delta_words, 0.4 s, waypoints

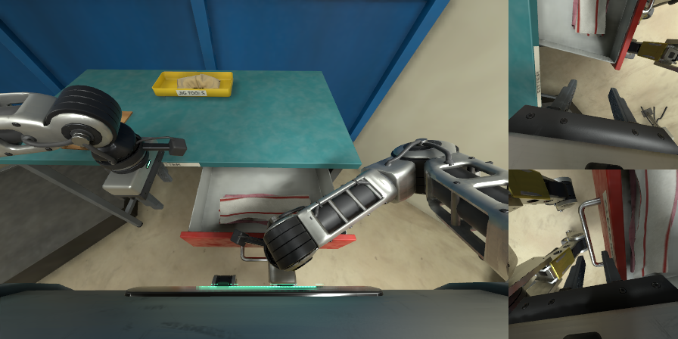R 53 478 69, 0 100 6, 1 -6 100, 31. L -214 350 184, 0 100 2, -1 2 -100, 59. Base. Head 0 55. Camera 1297, 0 82 57, 100 0 0

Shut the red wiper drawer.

R down 63 near 3 tipaway 6 L right 0 B500500500
